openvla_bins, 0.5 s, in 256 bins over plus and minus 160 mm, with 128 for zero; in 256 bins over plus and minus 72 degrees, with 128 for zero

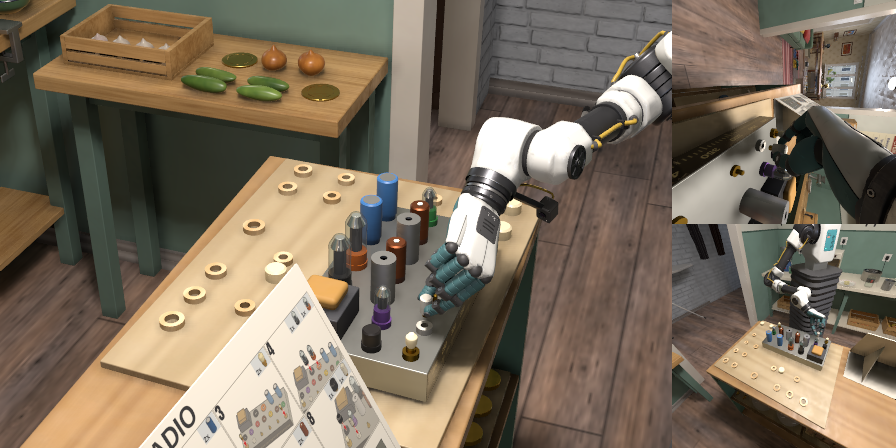R 119 97 1291, -67 68 30, 16 52 -84, 4, tips 15 33 125, 16 59 126, 7 45 63, -10 43 56, -22 42 51. Base. Camera 882, 0 -85 -53

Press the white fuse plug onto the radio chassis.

128 133 132 127 128 127 0 129 128 127 128 128 128 128 128 128 128 128 128 128 128 128 128 128 128
